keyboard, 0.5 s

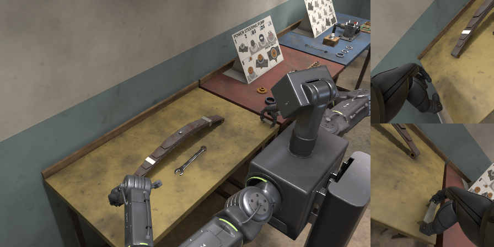R 415 1013 1328, 0 100 0, -62 0 78, 53, tips 13 6 105, 20 72 105, 6 71 105, -8 34 55, -18 33 50. L -185 877 698, 0 100 0, 67 0 -74, 18, tips 14 -18 91, 14 -61 92, 6 -36 62, -8 -34 55, -18 -33 50. Base. Camera 1038, 0 61 79, 100 -1 0

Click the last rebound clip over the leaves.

R> f1 x5 thumb 0 -2 0 index 0 -7 0 middle -1 -4 0 little -1 0 0 L> x1
